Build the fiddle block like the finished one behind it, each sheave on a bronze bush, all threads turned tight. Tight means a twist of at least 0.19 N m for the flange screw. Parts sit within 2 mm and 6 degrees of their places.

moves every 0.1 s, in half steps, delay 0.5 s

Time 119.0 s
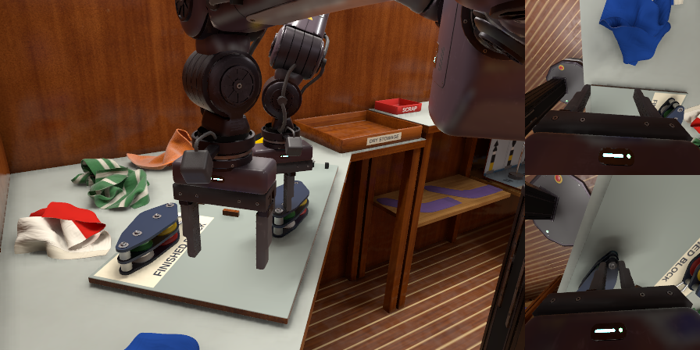C522 R508589420500600500413500451022e536471472 L489572354500600500404500528080e534489297

hold
hold
hold
hold
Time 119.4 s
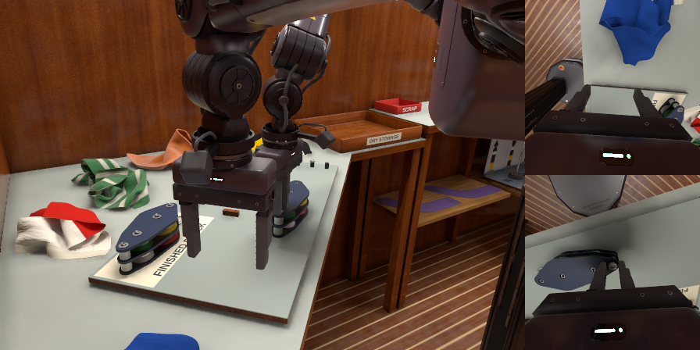C522 R508588419500600500459500409010e538467468 L489572354500600500404500528080e534489297

R501498502500548500500
R501498502500596500500
R503498503500612500500
R503498503500614500500
R504498502500614500500
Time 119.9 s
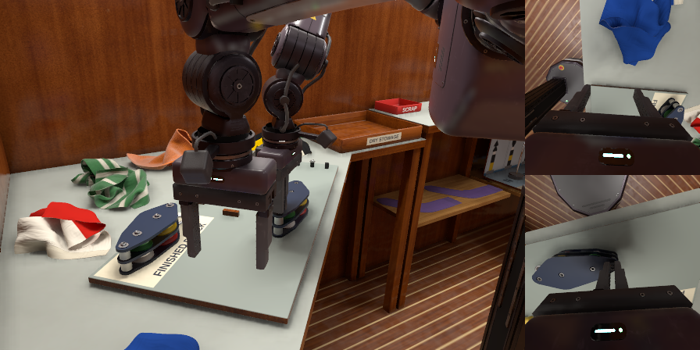C522 R508588419500600499459499409007e538467468 L489572354500600500404500528080e533489297

R504498502500612500500
R504498502500612500500
R504498502500614500500
R503498500500614500500
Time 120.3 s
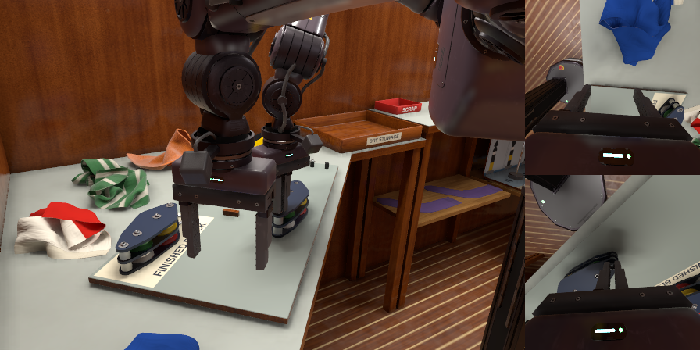C522 R508588420500600500411500455007e535474475 L489572354500600500404500528080e534489297

R503498500500614500500
R503498500500614500500
R503498500500612500500
R503498500498612501500e500508503
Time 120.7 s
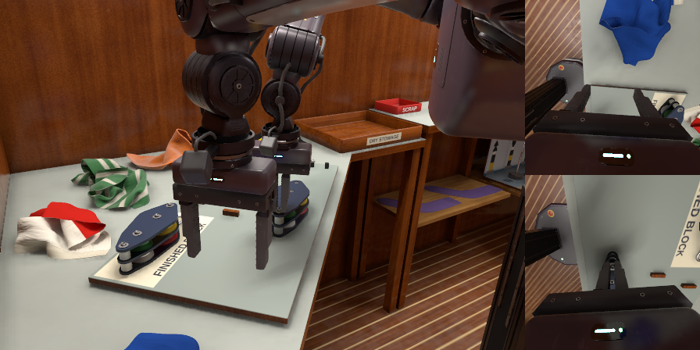C522 R508588420500600500408500539007e534483480 L489572354500600500404500528080e534489297

R503498500498612501500e500498500
R503498497500614500500e499500496
R503498497499614498500e499506496
R502498499499614498500e499502496
